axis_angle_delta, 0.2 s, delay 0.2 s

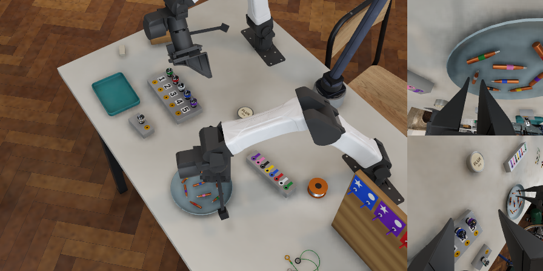R 337 -178 113, 3 64 -76, 14 75 64, 75. L 457 119 22, -23 -43 -87, 89 -46 -1, 19. Camera 764 709 1162, -24 -53 -81, -89 45 -2

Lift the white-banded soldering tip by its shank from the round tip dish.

right rotation: 0.05 0.44 -0.90 0.1
left position: 0.1 0.0 -0.4; gripper: 2.0
